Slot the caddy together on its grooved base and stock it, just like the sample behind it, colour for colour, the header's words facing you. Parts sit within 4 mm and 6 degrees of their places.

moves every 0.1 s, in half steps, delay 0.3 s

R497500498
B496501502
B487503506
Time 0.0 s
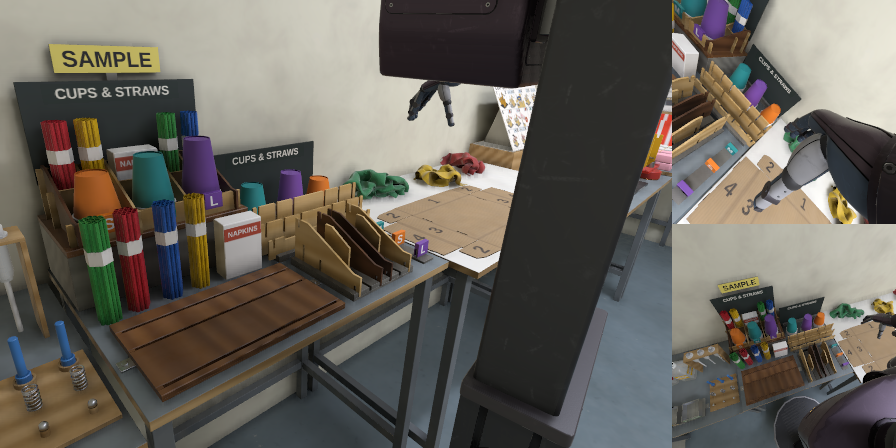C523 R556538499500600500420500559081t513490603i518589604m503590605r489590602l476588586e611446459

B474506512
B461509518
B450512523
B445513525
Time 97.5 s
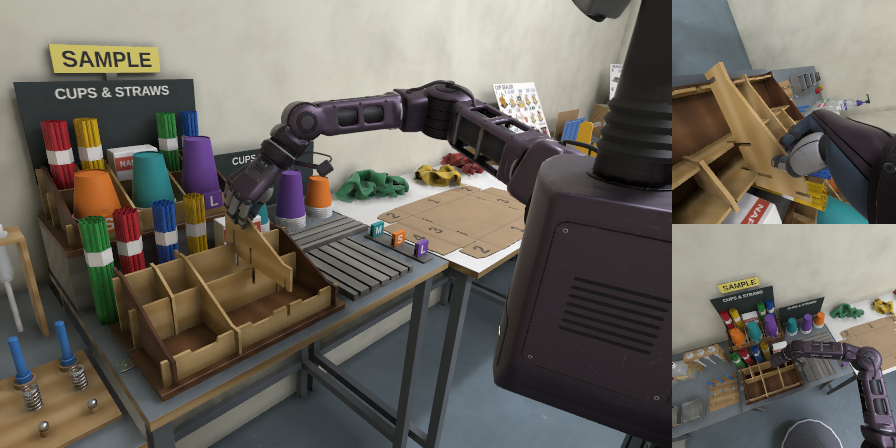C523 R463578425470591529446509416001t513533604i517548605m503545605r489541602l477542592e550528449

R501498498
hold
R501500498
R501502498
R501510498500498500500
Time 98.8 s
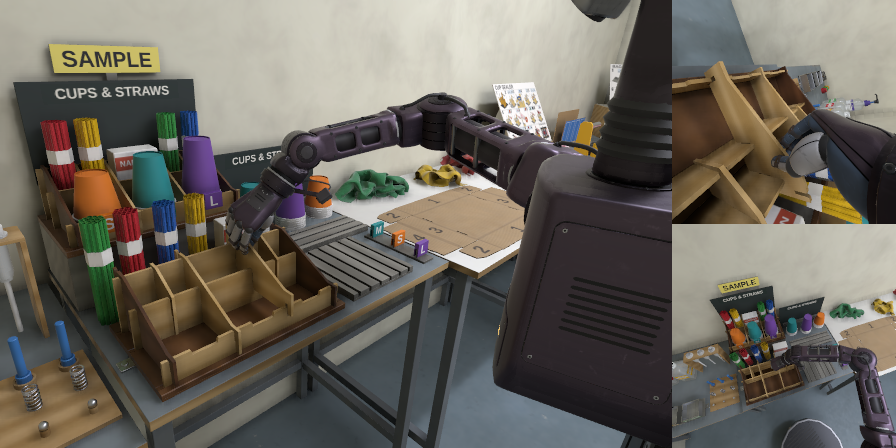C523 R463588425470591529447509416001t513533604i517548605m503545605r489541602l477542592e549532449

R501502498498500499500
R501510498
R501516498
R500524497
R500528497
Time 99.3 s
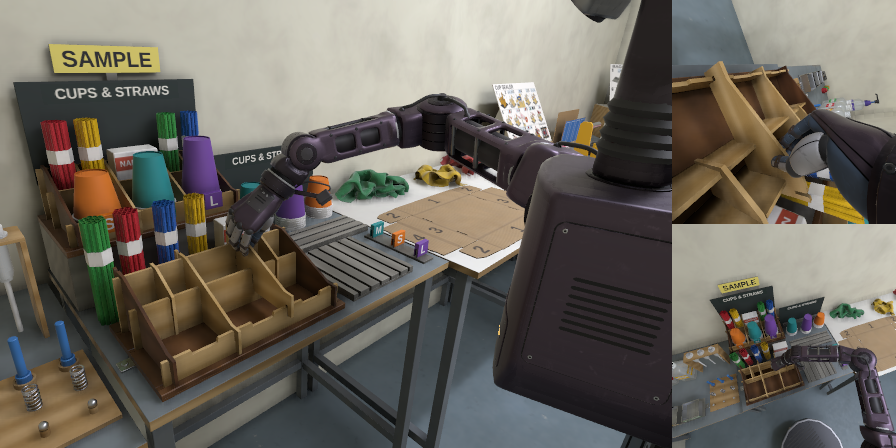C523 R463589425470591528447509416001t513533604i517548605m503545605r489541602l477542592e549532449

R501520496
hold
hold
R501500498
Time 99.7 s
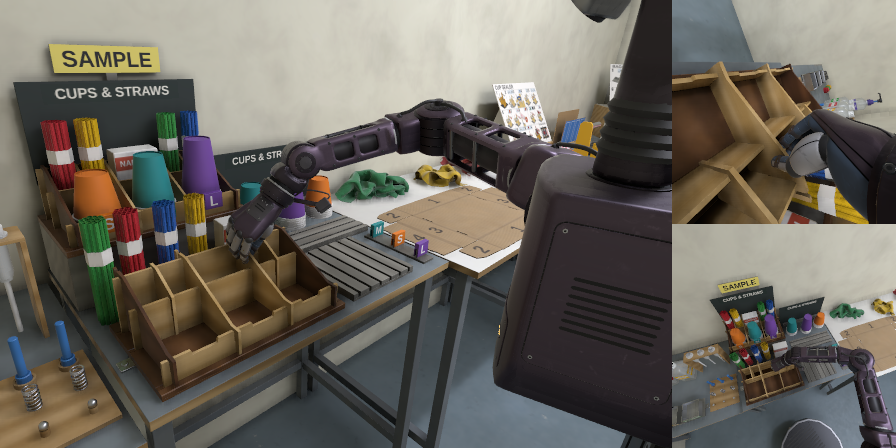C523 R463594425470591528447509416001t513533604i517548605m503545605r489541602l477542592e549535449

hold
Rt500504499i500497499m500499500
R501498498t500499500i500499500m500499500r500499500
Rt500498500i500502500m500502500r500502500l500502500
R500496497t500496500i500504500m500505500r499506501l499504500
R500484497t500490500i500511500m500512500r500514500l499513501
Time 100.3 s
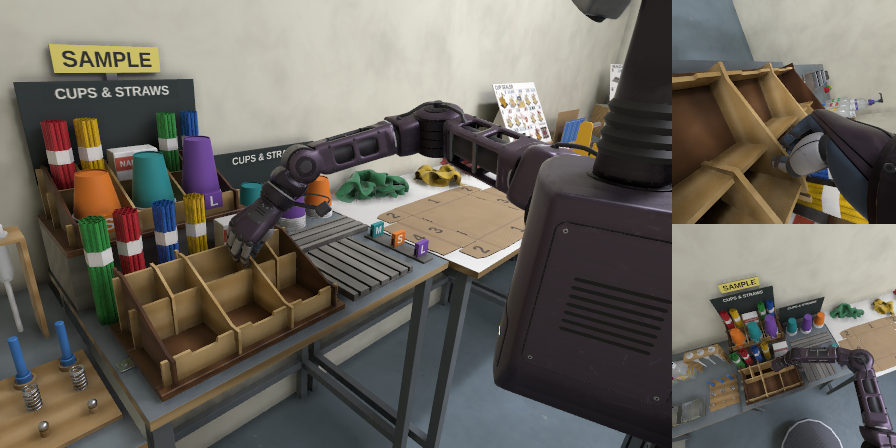C523 R463594425470591528447508416002t513532605i517548605m503545605r489541602l477542592e549535449

R500460497t500489500i500511500m500511500r500518501l500517500
R502432494t500493500i500506500m500509500r501512499e508464499
R504412488e508454496
R504414475e508454493
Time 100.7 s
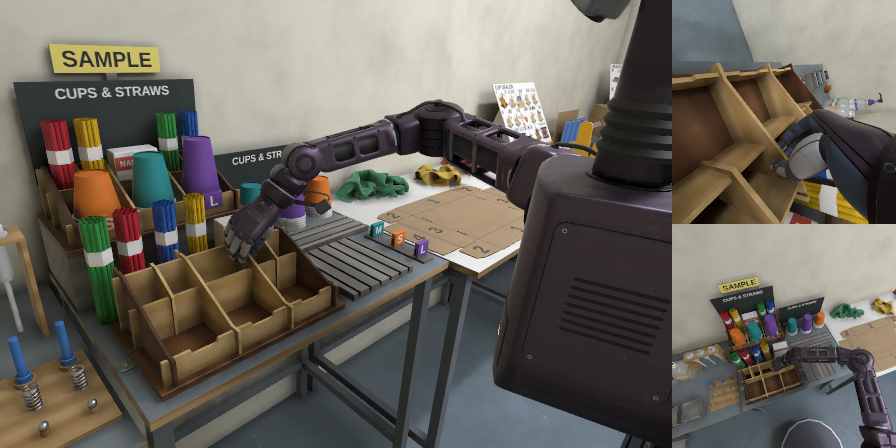C523 R463591425470591528447508416021t513523605i517557605m503555605r489554603l476554592e549534449

R506438462l500501500
R508472456
R511504458
R510528477
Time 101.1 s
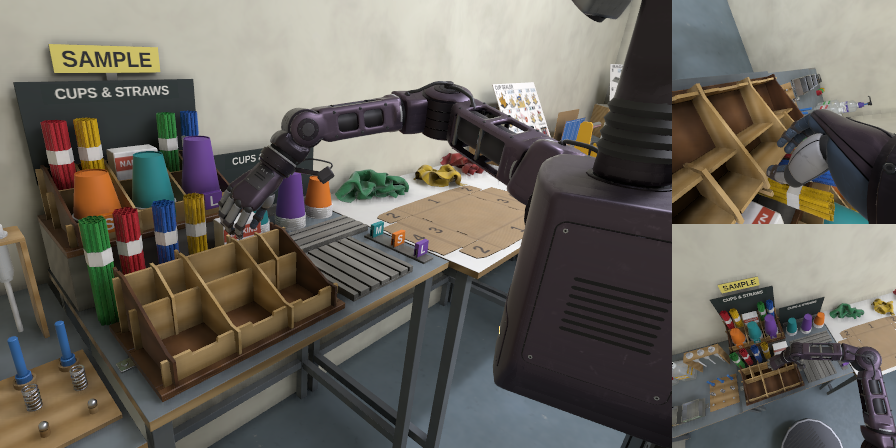C523 R464575421470591528447508416027t513520605i517559605m503559605r490560602l477560592e550525448

R502544507
R495546534
R487538550
R487524543
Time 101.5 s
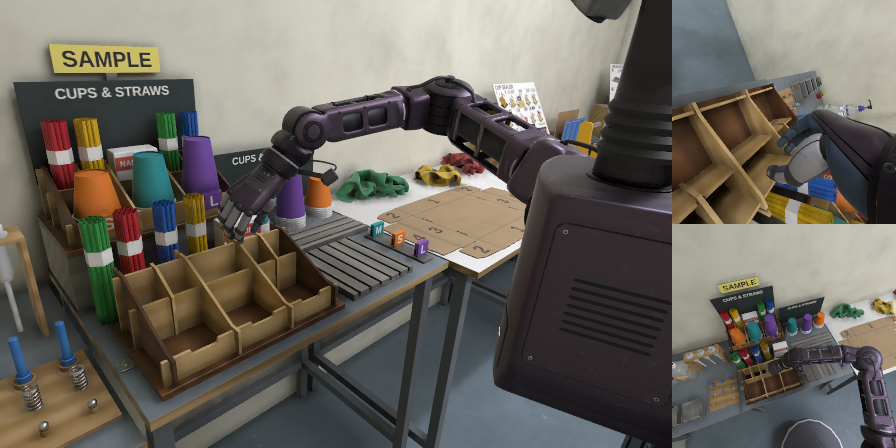C523 R465579417470591528447509416027t513520605i517559605m503559605r490560602l477561592e550526448

R493510522
hold
hold
hold
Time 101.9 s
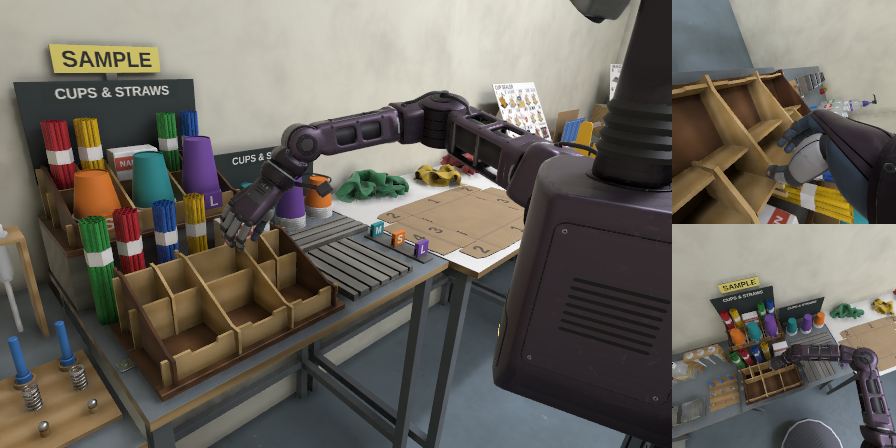C523 R463585425470591528447508416027t513520605i517559605m503559605r490560602l477561592e550531449

hold
Rt500497500i501504501m501501500r500499500
Rt500488502i501514502m501509502r500490496l501495499
Rt500477500i502524500m501520501r501476479l503483491
Rt500475498i502523498m502526500r502477465l506472474
Rt500481497m502521498r501487463l504478466
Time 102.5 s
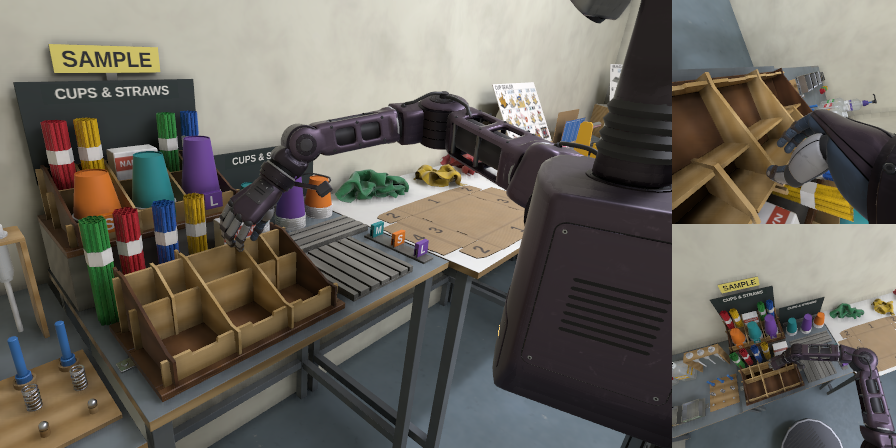C523 R463585425470591528447508416030t513518605i518562606m503560605r490559602l477561592e550531449

Rt500490498i501507498r500498477l501493472
Ri500503499m500504499r500500492l500500484
Rr500500498l500500496
R506498499500502500500t500505501i500494501m500494500r501500497l501500497
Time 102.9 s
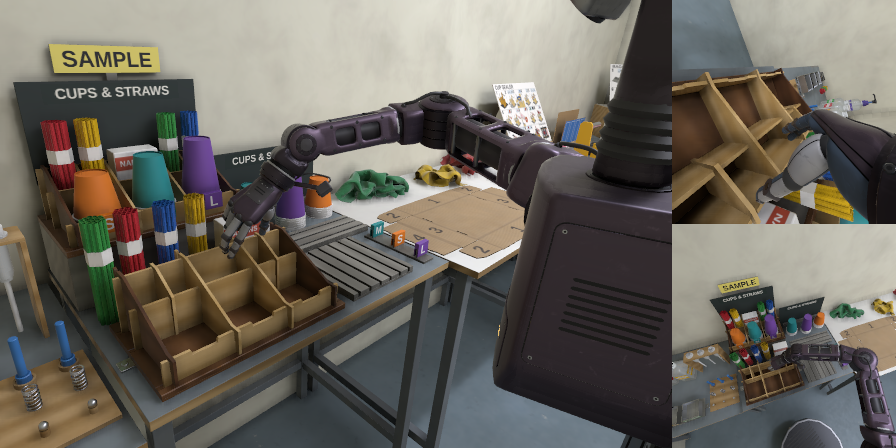C523 R463585425470591528447508416081t513491604i520587605m505588606r491533562l482531561e550531449

R530492513494510501500t500511501i500488501m500488500l500500498e533490513
R558484529490520500500t500514501i500487500m500488500r500500498
R577482541484528501500t500512500i500489500m500488500
R580482543483532500500t500511500i500489500m500488500
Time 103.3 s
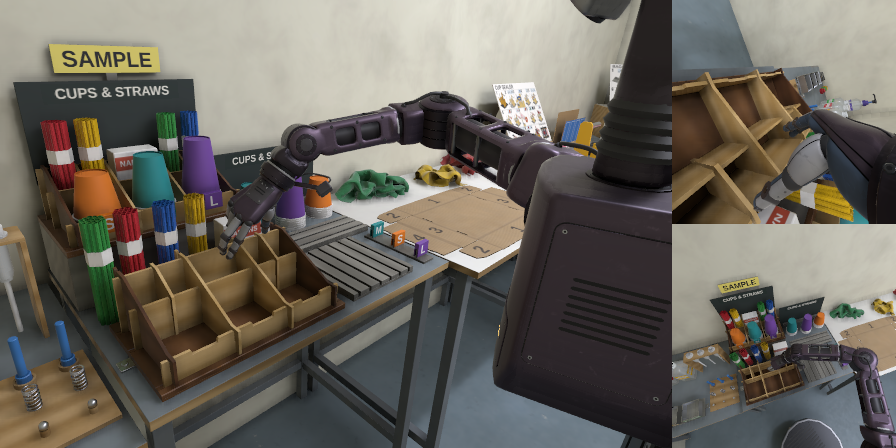C523 R464585426471591528446508416080t513493604i520585605m505586605r492534556l482533551e552530450

R577484541481534498500t500512500i500488500m500488500
R571486539481534498500t500512500i500489500m500488500
R567488538480534500500t500504500i500499500m500499500
R565490537481534498500t500502500i500497500m500496500
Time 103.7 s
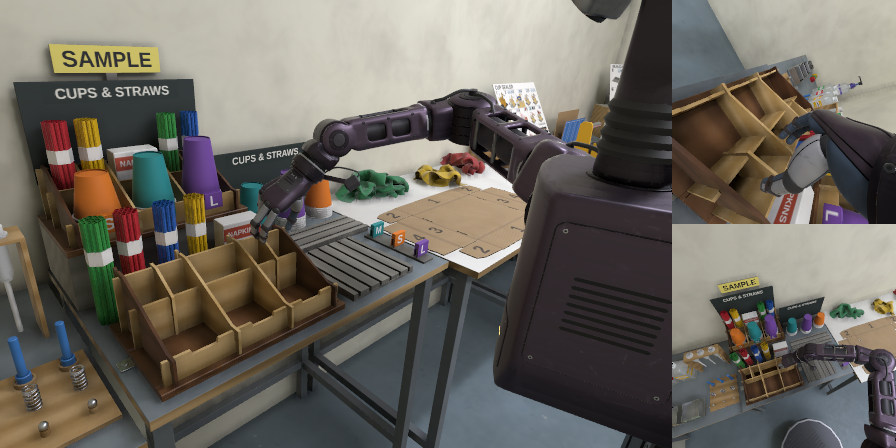C523 R481581435476595522428498430044t513510605i520567605m505568605r491534555l482532550e571530455

R563490536481534498500m500499500
R561492536481534498500t500505499i500495499m500495499r500500499l501500499
R558494536482534501500t500503500i500499500m500499500r500501500l501500500
R556496535483532500500t500507499i500497499m500497499r500500499l500501499
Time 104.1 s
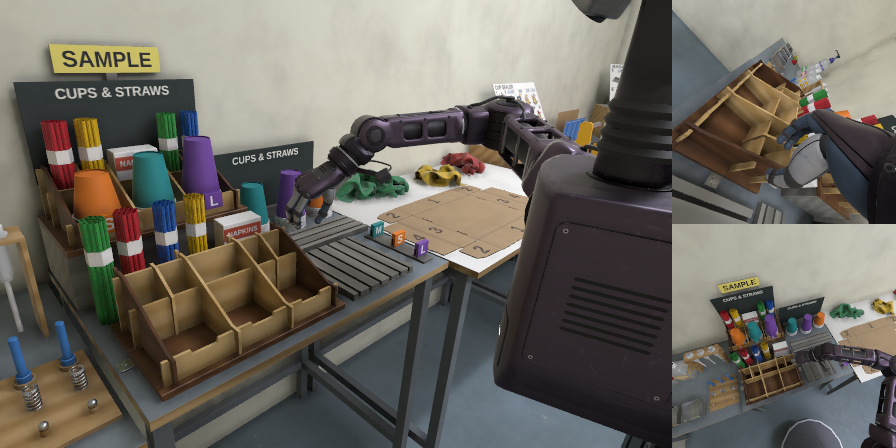C523 R493579442480597515415491448034t513516605i520562605m505562605r491534555l482532550e588534456

R556496535481532498500t500501500i500499500m500499500r500500501l500500501
R555498537481534498500t500499500i500501500m500500501
R555500537481534498500m500501501
R553500535483534500500
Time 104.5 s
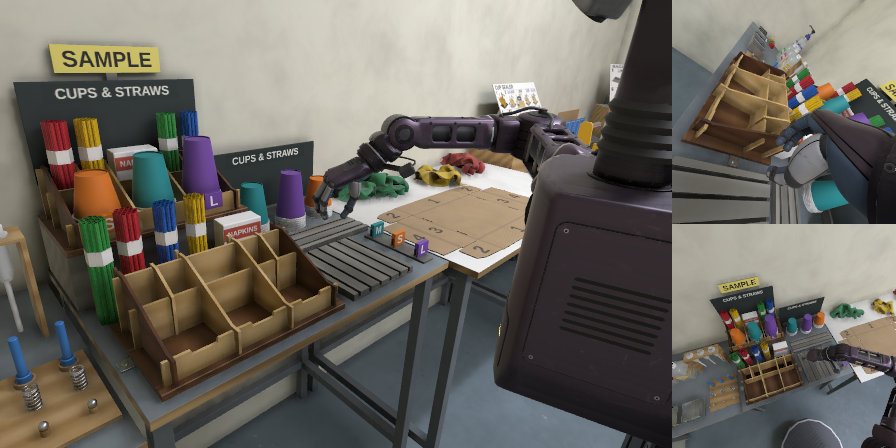C523 R505578449482598507406485471025t513521604i520558605m505559605r492534555l482533549e602539454

R554502538483534500500
R552504537481534498500
R555508537480532500500e545530474
R555508537480534500500e545532474
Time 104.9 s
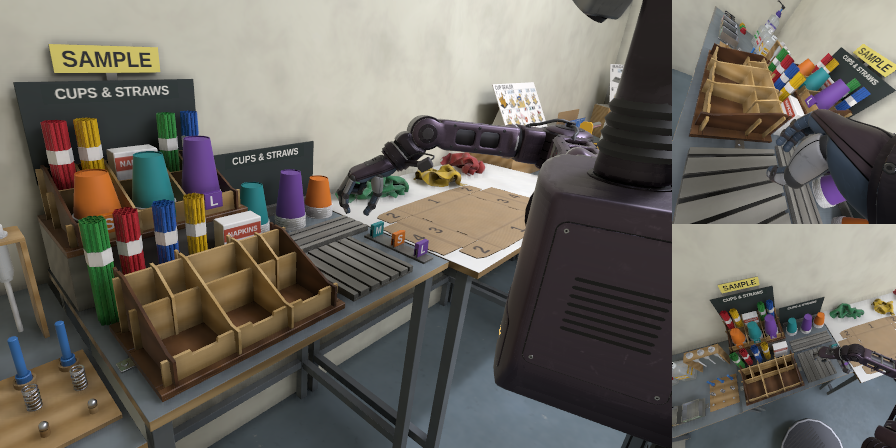C523 R518578458483598496401483500028t513519604i520560605m505560606r492534556l482533550e614544450

R557512538483534500500e541530473
R557514538483534500500
R557518538483532500500
R559522537481534498500
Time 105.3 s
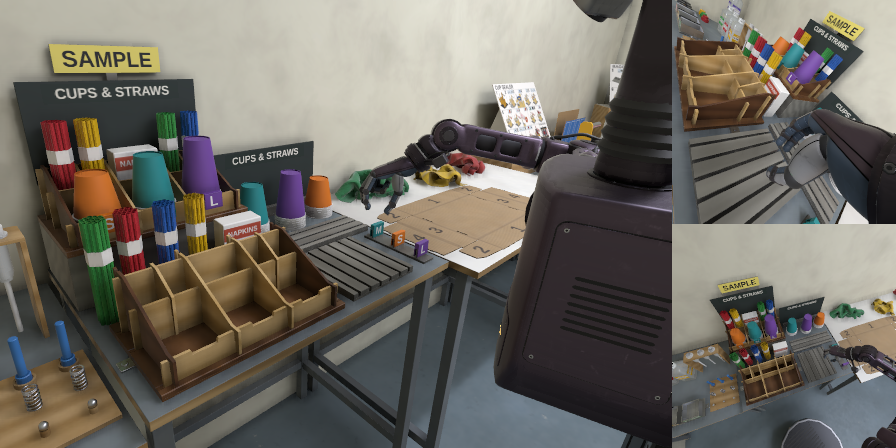C523 R528579464481597488404484522028t513519604i520560605m505560606r492534556l482533550e623550444

R562530537481534498500
R565538537481534498500
R563548536483532500500e527526471
R560558530483532500500
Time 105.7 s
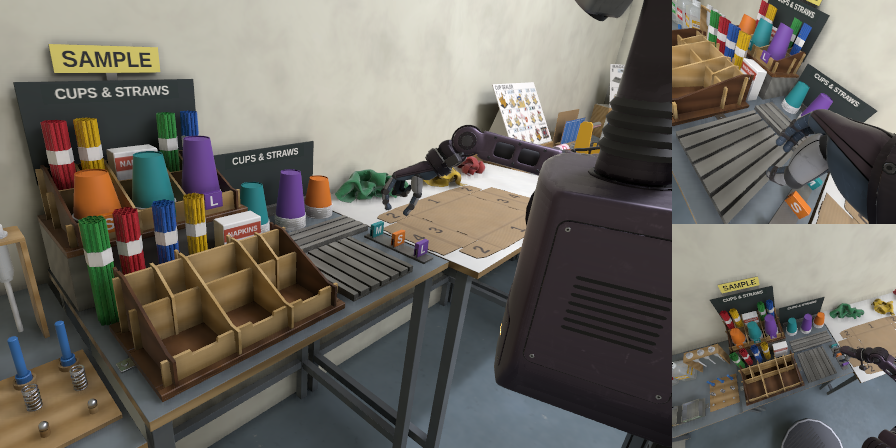C523 R541584472478595480412489546028t513519604i520560605m505560606r492534556l482533550e630554438

R544564521486528499500
R529562512488522499500
R512538504493512500500
R503514500
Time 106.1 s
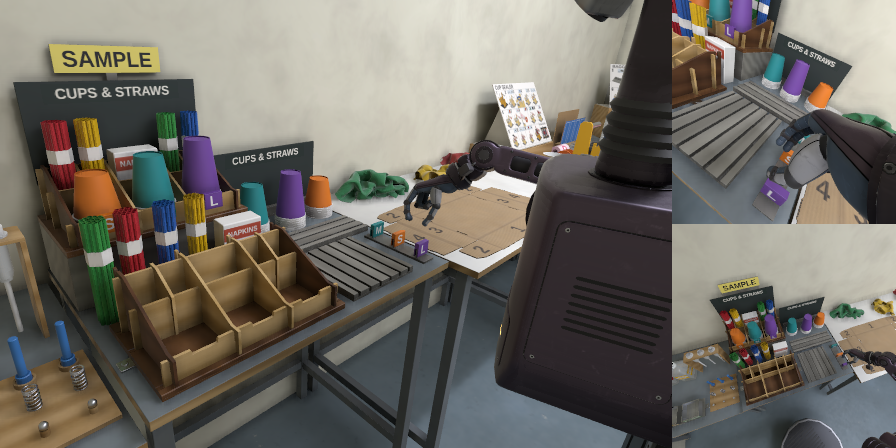C523 R554596479471592473427497568028t513519604i520560605m505560606r492534556l482533550e635558433

hold
hold
hold
hold
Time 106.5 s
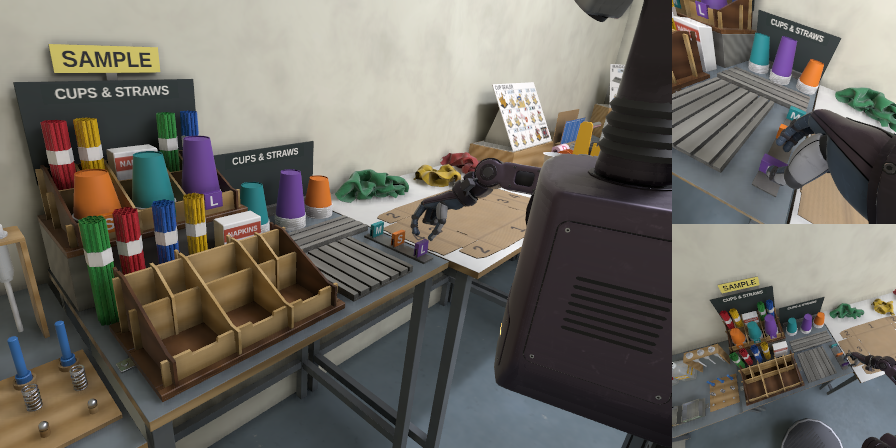C523 R556601480470591471430499572028t513519604i520560605m505560606r492534556l482533550e636558432

hold
R496498499
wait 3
R497526498t500505500i500496500m500494499
R497550498500502497500
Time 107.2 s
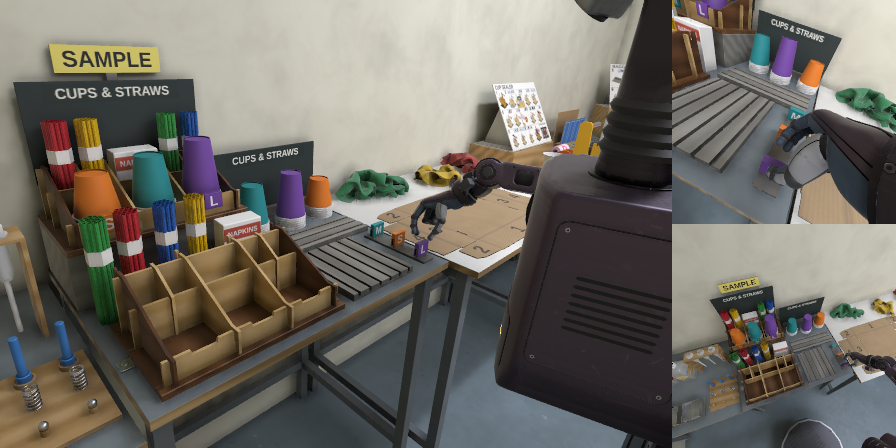C523 R556601480470591472430499572028t513519604i520560605m505560606r492534556l482533550e636558432

R498542499i500496500m500495500
R498516499t500504500i500496500m500496500
Ri500496500m500496500
Rt500503500i500496500m500495500
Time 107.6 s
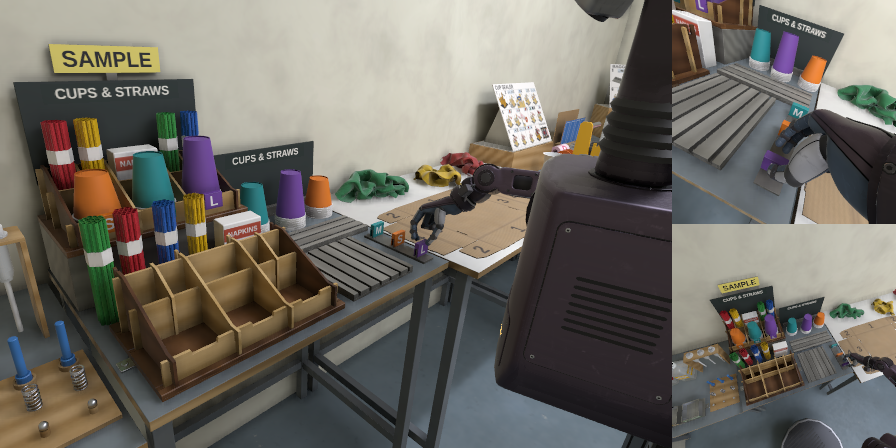C523 R556608480471591471431500572019t513524604i520556605m505554605r492534556l482533550e635558433

Rt500504500i500496500m500495500
Rt500504500i500496500m500495500
Rt500499500i500496500m500500499
Ri500495500m500500499
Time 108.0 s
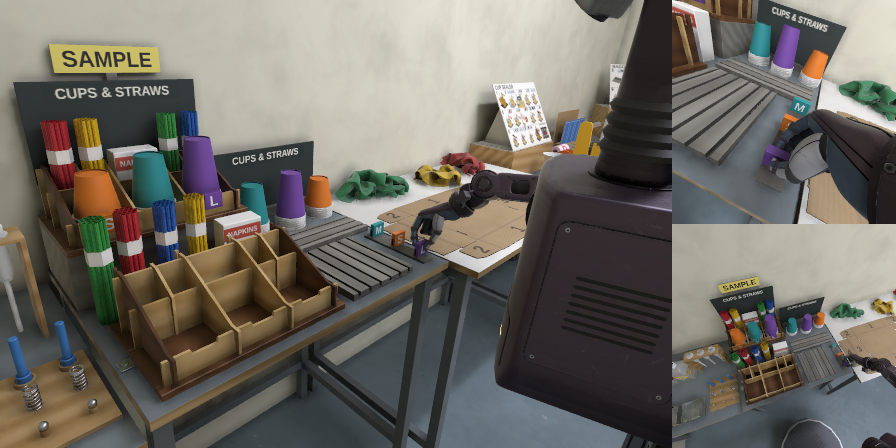C523 R555608480471591472431500572012t513527604i520552605m505550605r492534556l482533550e635558433

Rt500505499i500499500m500497499r500500499
Rt501511497i499499499m500494499r500500498l500500498
Rt501511497i499497498m500494498r500500497l501500498
Ri499495498l501500498
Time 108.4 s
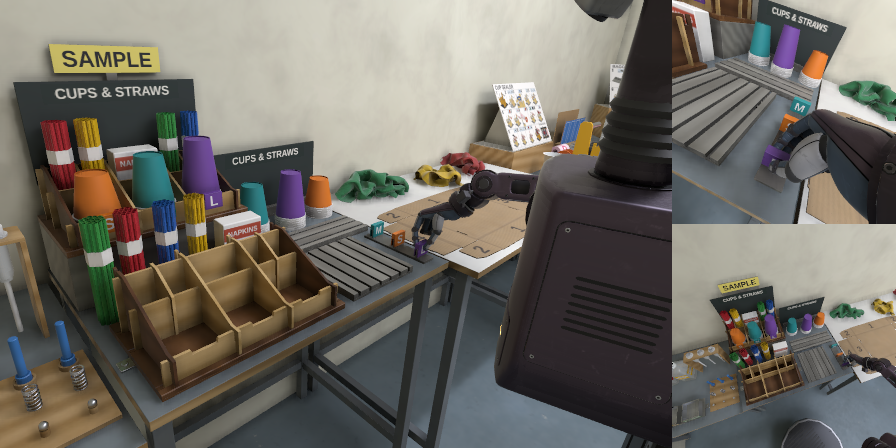C523 R555608480471591472431500572010t513526605i520548606m505549605r492534556l482533550e635558433

Rm499494497r500500498l501500498
Rr500500498
R498496499i499496499r500500498l500500498
R498476499e502504497
